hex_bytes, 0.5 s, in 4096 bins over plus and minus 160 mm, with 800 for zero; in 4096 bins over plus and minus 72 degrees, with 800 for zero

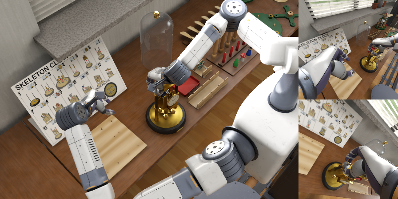R 5 1061 815, 0 100 0, -60 0 80, 26, tips 15 26 125, 24 67 125, 6 67 125, -10 42 56, -22 42 51. L -164 959 667, 54 82 19, 34 0 -94, 21, tips 16 -22 124, 15 -72 126, 6 -43 74, -10 -40 66, -22 -39 59. Base. Camera 1322, -2 81 59, 100 2 0

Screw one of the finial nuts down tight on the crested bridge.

7F77F67F47FC7F9254B5F8007F38008008008008008008008027F18357F97F782B800800800800800800C7B800800800800800800800800800800800800800800800800800800
